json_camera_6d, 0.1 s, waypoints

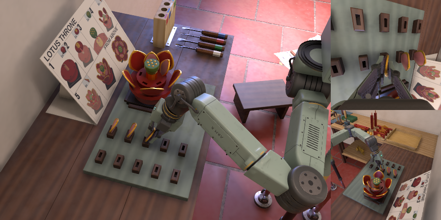R -44 75 1103, -42 50 76, -87 -46 -18, 7. Base. Camera 971, 5 -64 -76
{"arm": {"position": [-0.044, 0.075, 1.103], "rotation": [-0.261, 0.732, -0.630, -0.867, -0.465, -0.181], "gripper": 0.007}, "base": [0.000, 0.000, 0.000]}

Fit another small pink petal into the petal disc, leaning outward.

{"arm": {"position": [-0.040, 0.023, 1.042], "rotation": [-0.170, 0.750, -0.639, -0.883, -0.404, -0.238], "gripper": 0.000}, "base": [0.000, 0.000, 0.000]}
